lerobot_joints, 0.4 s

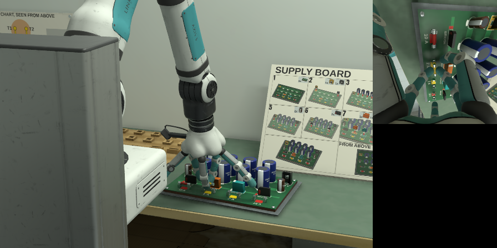R joints 10 26 130 4 13 44, 489 -74 45, 19 -2 -98, 51 -85 11, 151, tips 0 -124 123, 29 -10 146, 6 8 148, -69 95 129, -10 -3 148. Torso joints 702. Base. Camera -782 -509 607, 89 34 -30, 35 -94 -1
{"j1.pos": 10.4, "j2.pos": 26.2, "j3.pos": 130.4, "j4.pos": 4.1, "j5.pos": 12.5, "j6.pos": 44.3, "grip.pos": 96, "thumb_x.pos": 0.0, "thumb_y.pos": -124.3, "thumb_z.pos": 123.1, "index_x.pos": 29.2, "index_y.pos": -9.6, "index_z.pos": 146.4, "middle_x.pos": 6.0, "middle_y.pos": 7.6, "middle_z.pos": 147.9, "ring_x.pos": -69.0, "ring_y.pos": 94.7, "ring_z.pos": 129.4, "little_x.pos": -9.6, "little_y.pos": -3.0, "little_z.pos": 147.7, "t1.pos": 702.0, "forward.pos": 0.0, "left.pos": 0.0, "turn_left.pos": 0.0}

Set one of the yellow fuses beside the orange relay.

{"j1.pos": 10.1, "j2.pos": 27.0, "j3.pos": 129.8, "j4.pos": 1.5, "j5.pos": 12.8, "j6.pos": 49.2, "grip.pos": 93, "thumb_x.pos": 0.0, "thumb_y.pos": -126.7, "thumb_z.pos": 121.4, "index_x.pos": 29.3, "index_y.pos": -9.7, "index_z.pos": 146.3, "middle_x.pos": 2.3, "middle_y.pos": 3.6, "middle_z.pos": 145.1, "ring_x.pos": -68.7, "ring_y.pos": 94.3, "ring_z.pos": 130.1, "little_x.pos": -6.4, "little_y.pos": -0.3, "little_z.pos": 145.6, "t1.pos": 701.9, "forward.pos": 0.0, "left.pos": 0.1, "turn_left.pos": 0.0}
